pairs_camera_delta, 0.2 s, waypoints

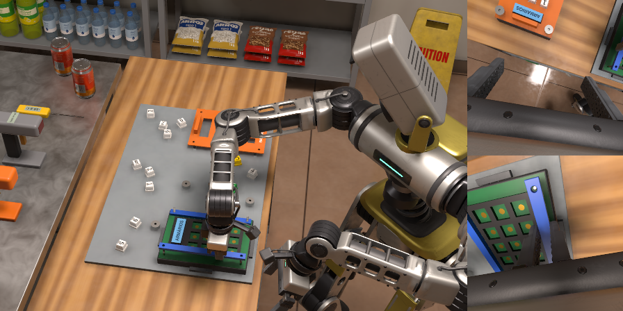R -34 242 1734, -2 64 77, -14 76 -63, 15. L 78 294 1468, -46 62 63, 3 -70 71, 110. Base. Camera 1472, 3 -71 -70

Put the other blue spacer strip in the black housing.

R: position x=+0 y=+7 z=+7 grip=-15 | L: position x=+0 y=+0 z=+0 | base forward=+0 left=+0 turn_left=+0.0
